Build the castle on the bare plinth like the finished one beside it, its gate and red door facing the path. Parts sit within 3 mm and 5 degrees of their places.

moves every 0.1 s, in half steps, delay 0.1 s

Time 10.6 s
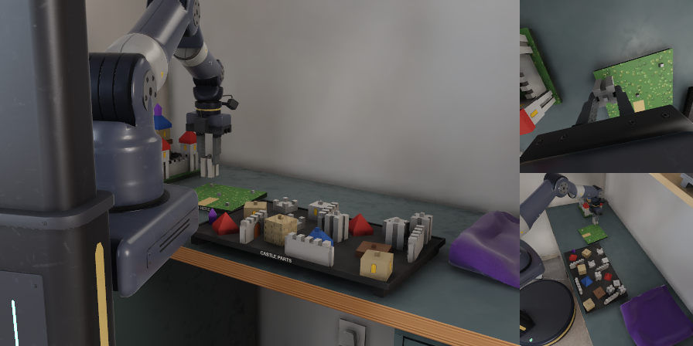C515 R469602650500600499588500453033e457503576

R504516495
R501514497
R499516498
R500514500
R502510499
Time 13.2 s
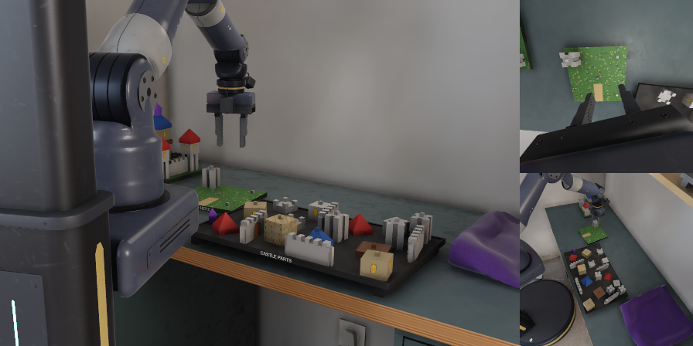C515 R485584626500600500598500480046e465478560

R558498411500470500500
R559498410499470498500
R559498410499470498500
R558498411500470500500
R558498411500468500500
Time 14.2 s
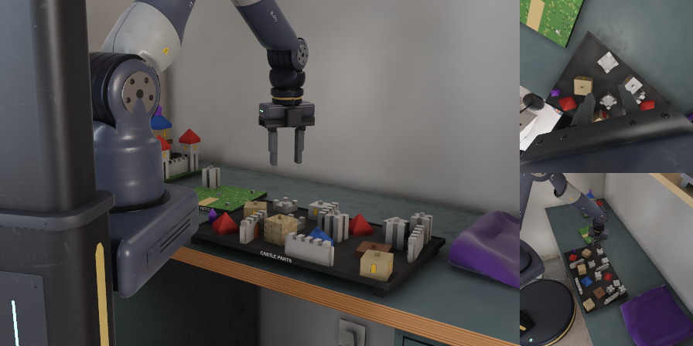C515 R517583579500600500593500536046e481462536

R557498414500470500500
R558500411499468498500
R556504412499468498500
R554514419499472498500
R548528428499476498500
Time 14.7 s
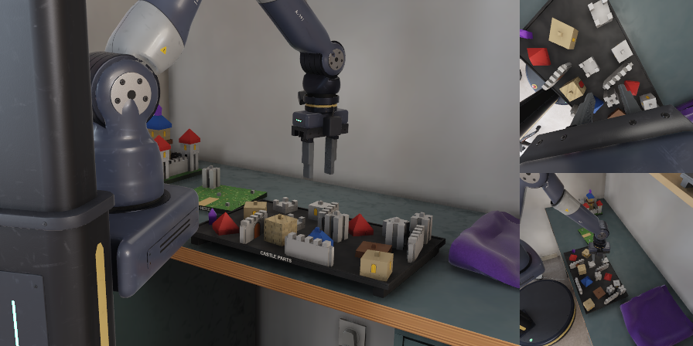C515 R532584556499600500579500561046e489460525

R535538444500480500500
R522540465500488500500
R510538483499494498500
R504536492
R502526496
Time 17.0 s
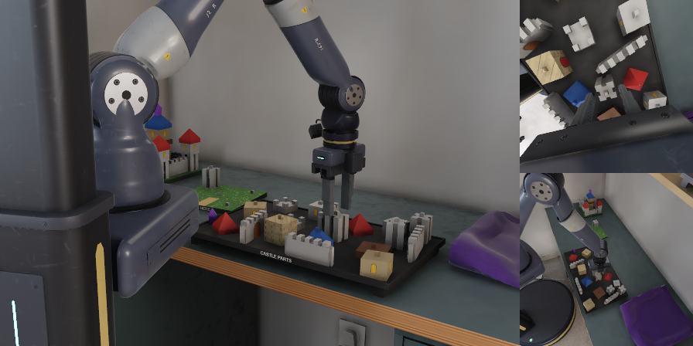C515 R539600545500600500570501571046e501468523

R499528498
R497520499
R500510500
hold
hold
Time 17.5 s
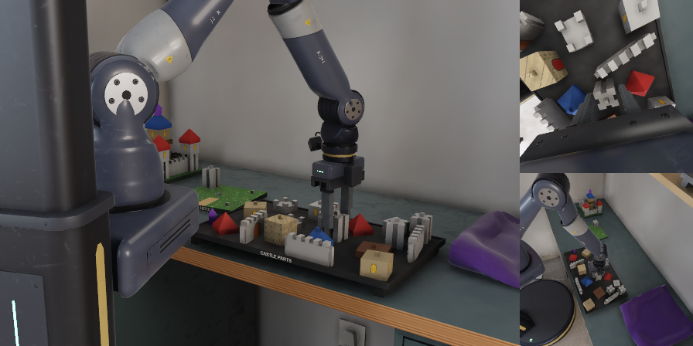C515 R539606545500600500570500571046e504472525

R499498498500500500460
R499498498500500500460
R499500498500500500460
R498500501500500500466
hold
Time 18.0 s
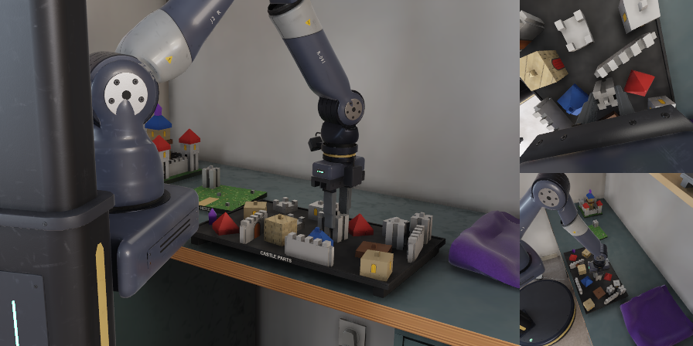C515 R539605545500600500570500571033e504472525

hold
R499500498
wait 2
R499488498
R499474498
R499450498
R498430501
R492418506
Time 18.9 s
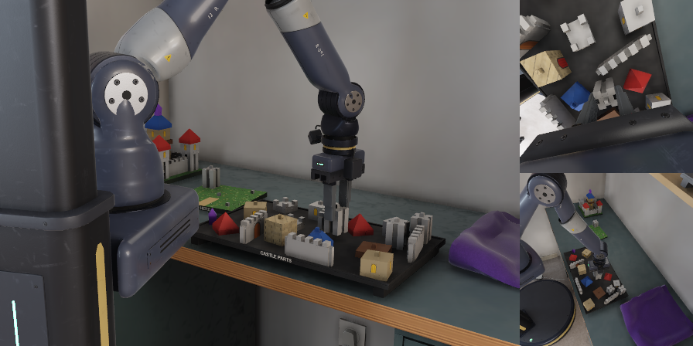C515 R539600545500600500570500571033e501469523

R485418513
R473430524500498500500
R459452536501496502500
R442474553501494502500
R429488566500492500500
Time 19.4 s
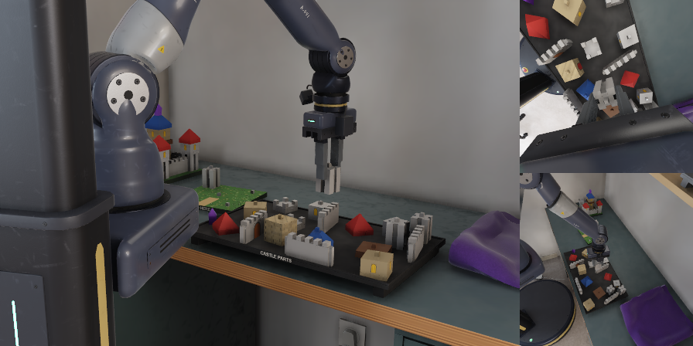C515 R533581550500600500569500572033e488458520

R420500575500492500500
R421508572501492502500
R422510573501492502500
R422508573500492500500
R421508572500492500500
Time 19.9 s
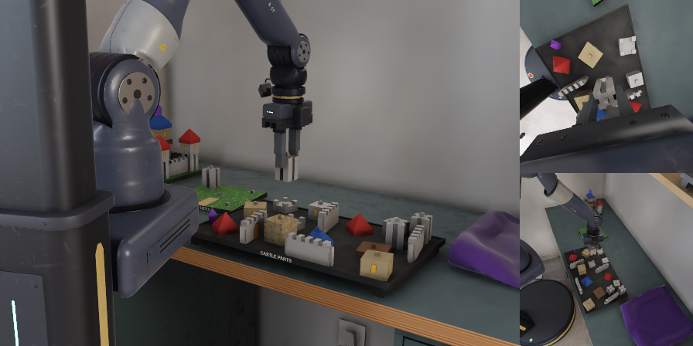C515 R513581569499600500564501577033e478457529

R419508573501492502500
R419508573501492502500
R421508572501492502500
R421510572503492501500
R422508573503494501500
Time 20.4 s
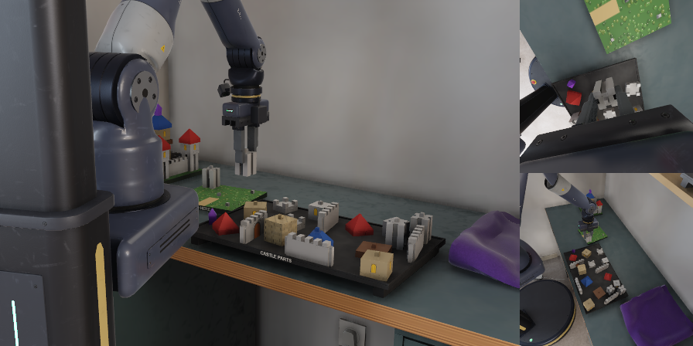C515 R492584589500600499558501582033e469460540

R422508573500494500500
R421508572500492500500
R422510571501492502500
R422514571501492502500
R429528566501492502500
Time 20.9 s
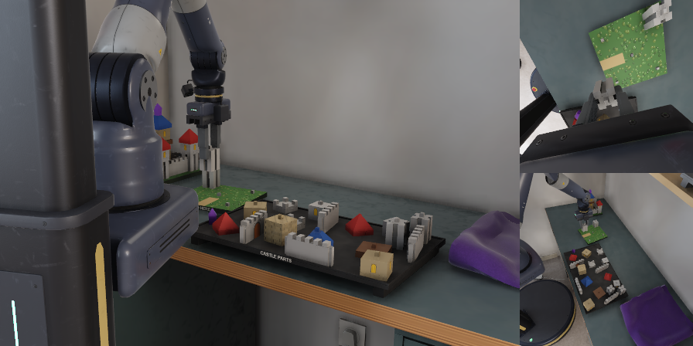C515 R470587609500600499552501585033e458466552

R438540558501494502500
R455544541502496499500
R473544524502498499500
R488542511
R497534502501498502500
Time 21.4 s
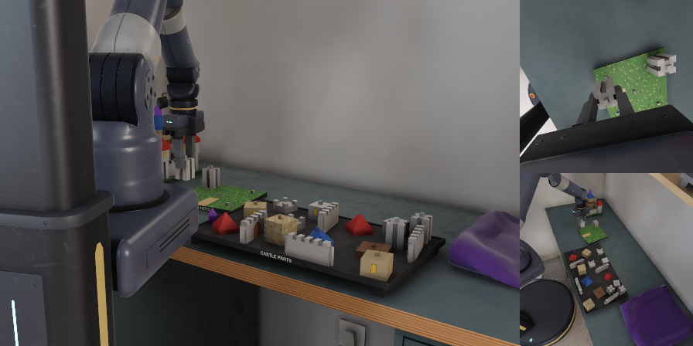C515 R456597623500600499548501588033e451478563

R499518498
hold
hold
R502498499
hold
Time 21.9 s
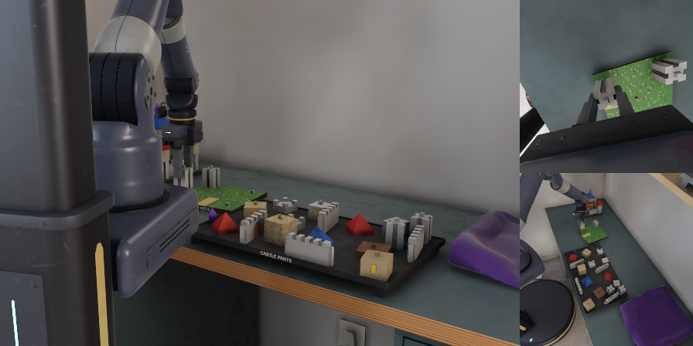C515 R455602623500600500547501588033e451481565

hold
hold
R501498497
hold
hold
hold
hold
R502498496
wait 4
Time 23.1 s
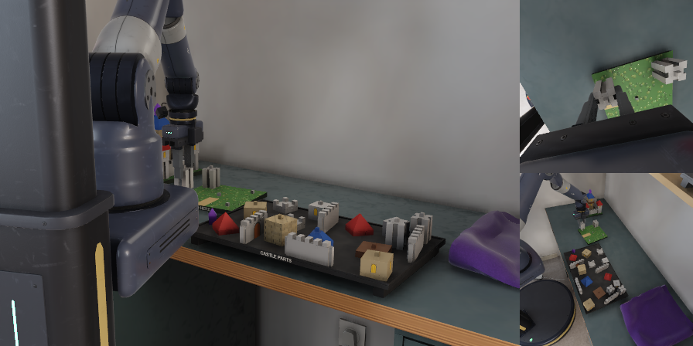C515 R455602623500600500547501588033e451481565

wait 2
R502512496
R502524496
R502526496502500499500
R502518499
R501514497
R502510499
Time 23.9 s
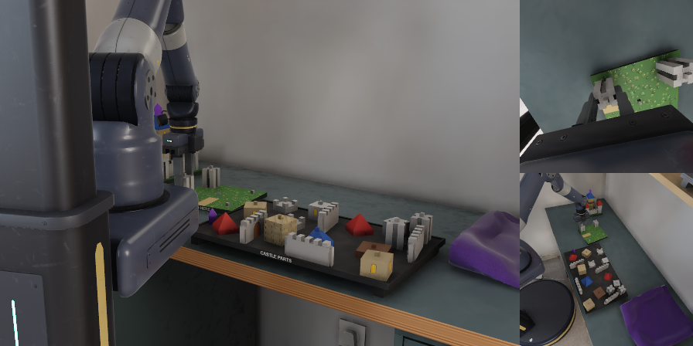C515 R456607623500600500547500588033e451484567

hold
R501500497
hold
hold
R501500497500500500510
hold
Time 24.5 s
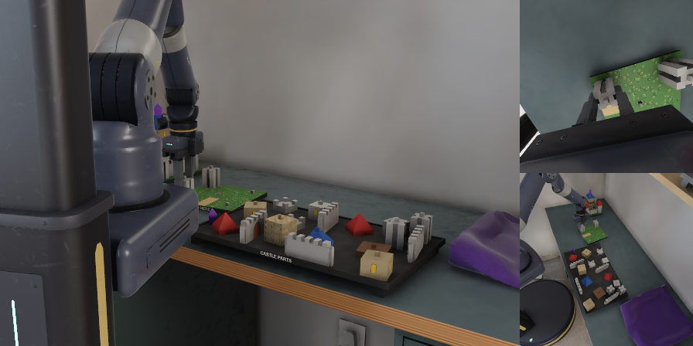C515 R456609623500600500547500588033e451485568

hold
hold
R500490500
R500474500
R501452497
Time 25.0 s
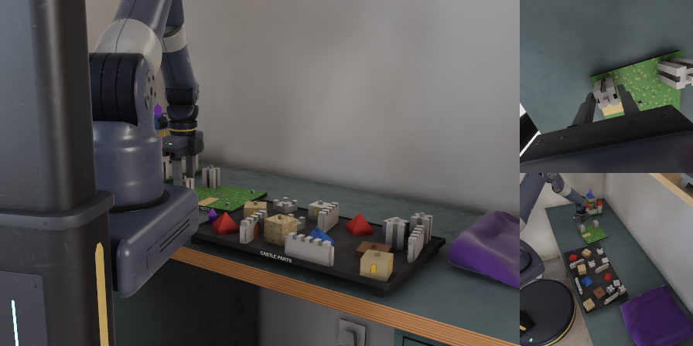C515 R456608623500600500547500588043e451485568

R504432495500502500500
R510424490500504500500
R521428481500508500500
R539438468500514500500
R560452453498522501500
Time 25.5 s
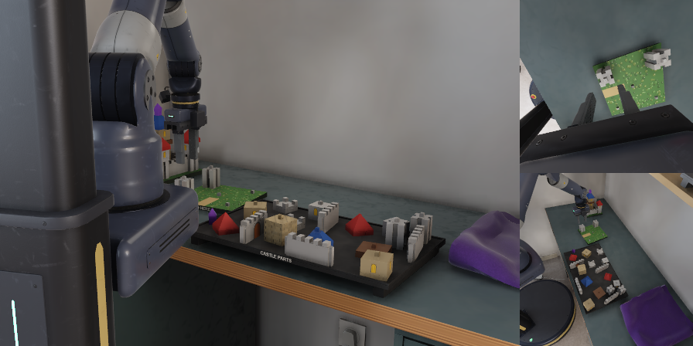C515 R459590620500600500551499586043e452474560

R574470442498528501500
R579484435500530500500
R583494433500530500500
R586496431500532500500
R584498432499532498500
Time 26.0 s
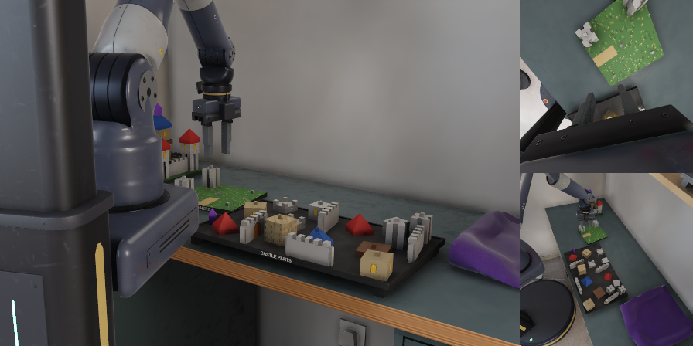C515 R479585604499600500572500569043e461465549

R583498430499530498500
R583498433500530500500
R583496433500532500500
R584496432500532500500
R584496432499532498500
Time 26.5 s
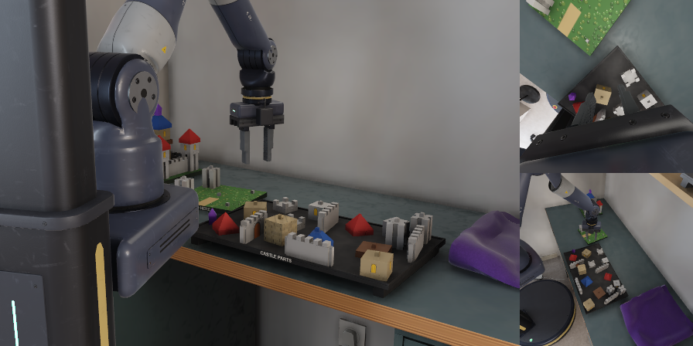C515 R502584586499600500589500545043e473461540

R584498432499532498500
R584498432500530500500
R584498432500530500500
R583498433499532498500
R581496434499532498500
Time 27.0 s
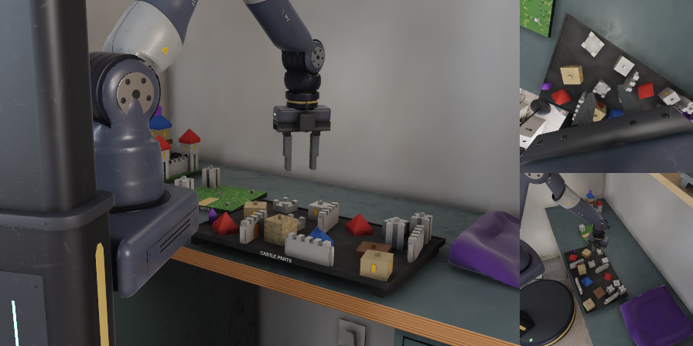C515 R525584568499600500598501517043e484460530

R583496433500532500500
R584498432500532500500
R583498433499530498500
R583498433497530499500
R581500434500532500500
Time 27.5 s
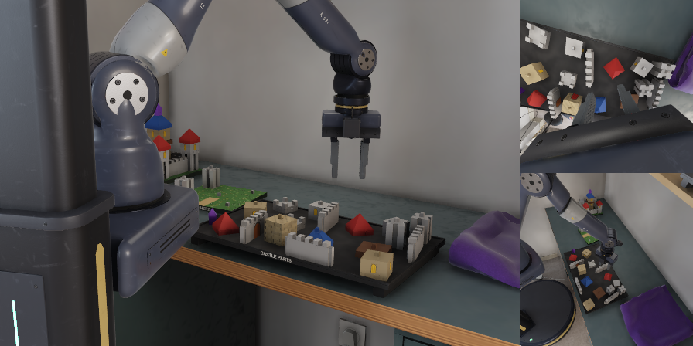C515 R547583551499600500599501488043e496463521

R576512438500530500500
R569526442499526498500
R552538456499520498500
R532542473500512500500
R515538487500506500500
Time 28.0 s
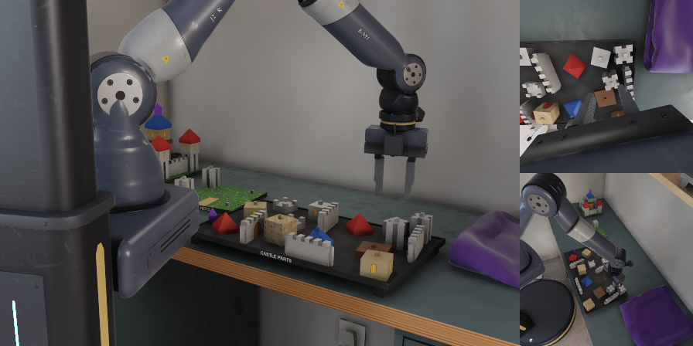C515 R565590536499600500594501465043e508471515

R507536493
R503526498
hold
hold
hold
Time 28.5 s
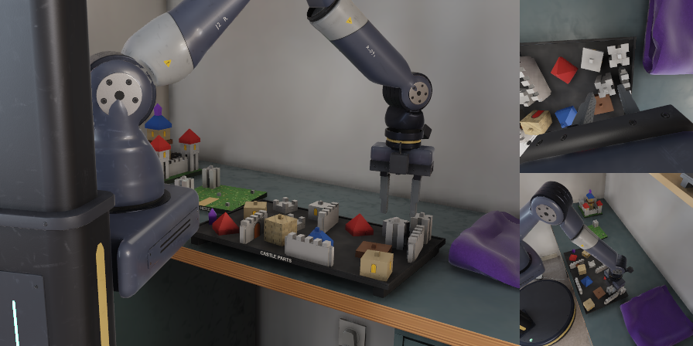C515 R567596535499600500593501463043e513476515

hold
R497500499
R496500501
hold
R498498501
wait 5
R498510501500502500500
R498522501
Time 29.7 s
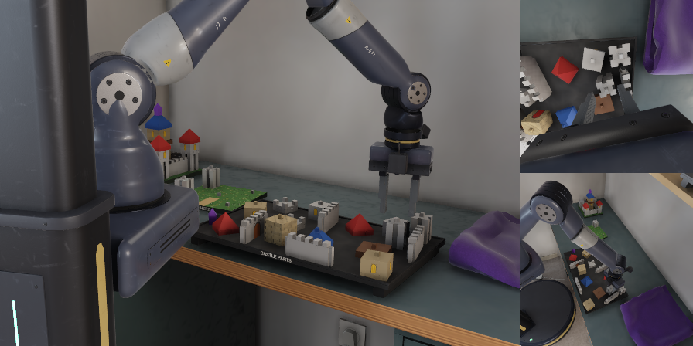C515 R567596535499600500593501463043e512476515

R500532500
R500532500
R500528500
R500520500
R497510499
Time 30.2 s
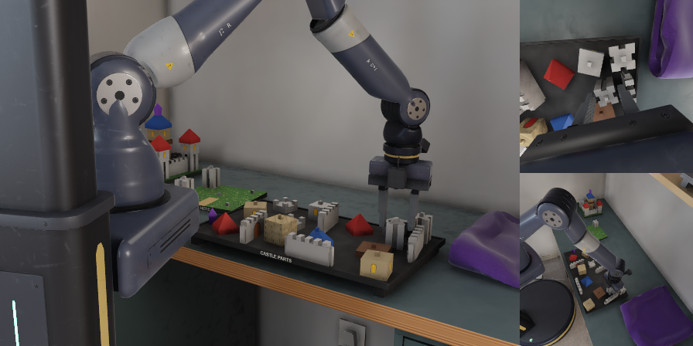C515 R567604536499600500593501462043e516481517

hold
R500498500501500497500
R500500500501500497460
R497500499500500500460
R497500499500500500460
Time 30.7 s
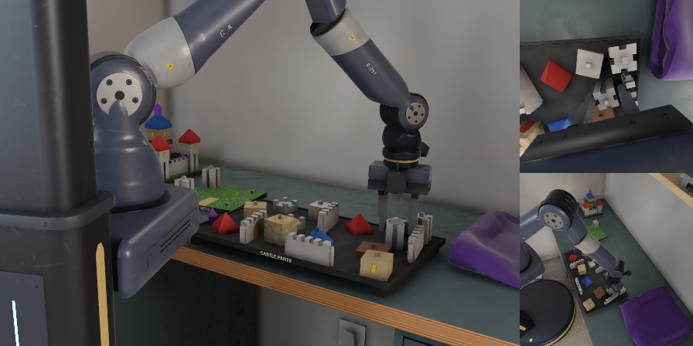C515 R567606536500600500593500462042e516481517

R499498498500500500466
hold
hold
hold
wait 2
R498488501
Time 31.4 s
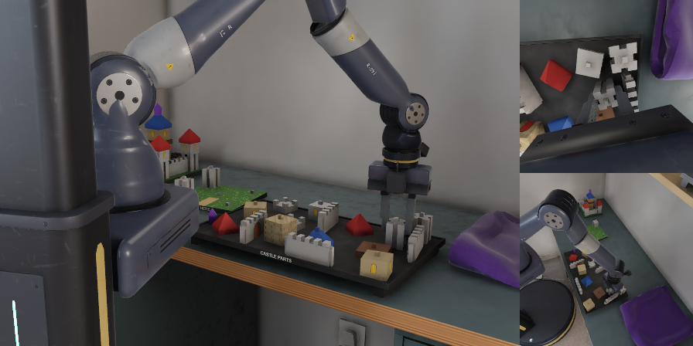C515 R567606535500600500593500462033e516481517

R498474501
R497452502
R493436507
R485432520
R473442535500502500500
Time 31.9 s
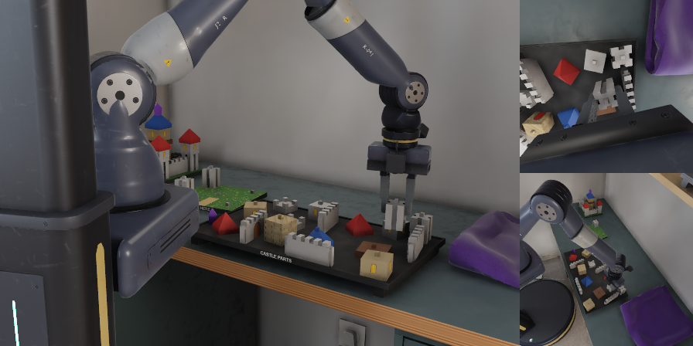C515 R566595537500600500593500462033e512476516

R460454555
R448470572500502500500
R443486583500502500500
R438496587501502502500
R438500589501502502500
